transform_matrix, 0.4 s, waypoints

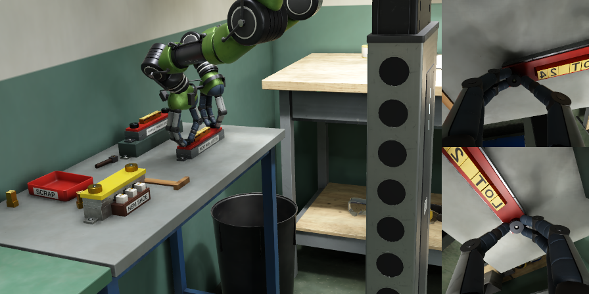R 448 -125 51, 0 -1 -100, 87 -49 0, 16, tips 0 -17 144, 12 16 146, -12 16 146. L 450 47 51, 1 0 -100, -35 -94 0, 16, tips 0 17 144, 12 -15 146, -12 -17 146. Base. Camera -351 1432 519, 43 -85 -30, -90 -43 -6
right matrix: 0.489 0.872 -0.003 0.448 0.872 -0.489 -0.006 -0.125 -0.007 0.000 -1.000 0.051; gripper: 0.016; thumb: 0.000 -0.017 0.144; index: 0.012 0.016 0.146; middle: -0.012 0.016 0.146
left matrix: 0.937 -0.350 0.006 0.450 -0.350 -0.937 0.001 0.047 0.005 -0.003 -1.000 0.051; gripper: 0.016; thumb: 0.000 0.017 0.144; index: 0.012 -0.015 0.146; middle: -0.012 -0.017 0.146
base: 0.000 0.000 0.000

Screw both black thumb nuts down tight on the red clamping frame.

right matrix: 0.997 0.082 -0.007 0.450 0.082 -0.997 -0.006 -0.125 -0.007 0.005 -1.000 0.051; gripper: 0.001; thumb: 0.000 -0.002 0.138; index: 0.012 0.003 0.141; middle: -0.012 0.004 0.142
left matrix: 0.286 -0.958 0.002 0.448 -0.958 -0.286 -0.002 0.048 0.002 -0.001 -1.000 0.051; gripper: 0.001; thumb: 0.000 0.009 0.141; index: 0.012 -0.008 0.144; middle: -0.012 -0.006 0.143
